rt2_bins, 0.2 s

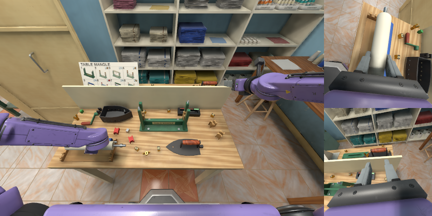R 606 -348 325, 82 9 -57, 12 -99 0, 38. L 368 365 113, 20 56 -81, 97 0 24, 43. Base. Head 0 50. Camera 127 0 705, 64 0 -77, 0 -100 0

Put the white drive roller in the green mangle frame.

0 128 128 128 128 128 128 152 142 100 148 128 124 129 164 128 128 128 128 128
